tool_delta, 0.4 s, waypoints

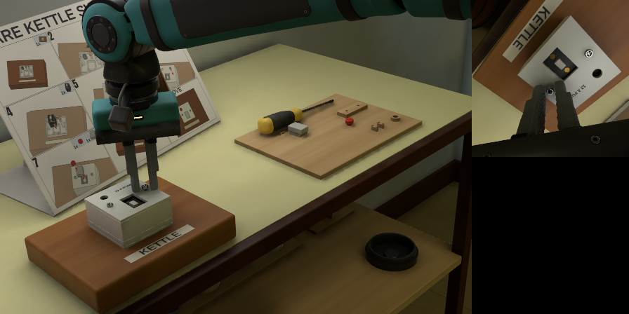R -150 477 870, 0 100 0, -98 0 -18, 14. Camera 577, -2 46 89, 100 5 0

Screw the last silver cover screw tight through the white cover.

R501500500500499376500
